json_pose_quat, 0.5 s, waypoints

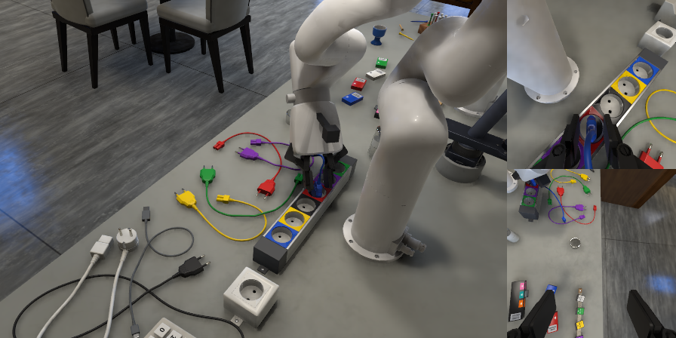R 441 -66 279, 15 52 -84, 97 9 23, 89. L 206 325 75, -49 42 -76, 65 76 0, 32. Camera -61 905 627, 45 -61 -65, -78 -63 4
{"right": {"position": [0.441, -0.066, 0.279], "rotation": [0.116, -0.624, -0.729, -0.257], "gripper": 0.089}, "left": {"position": [0.206, 0.325, 0.075], "rotation": [0.321, -0.325, -0.881, -0.121], "gripper": 0.032}}

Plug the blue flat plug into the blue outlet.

{"left": {"rotation": [0.322, -0.323, -0.882, -0.118], "gripper": 0.000}}
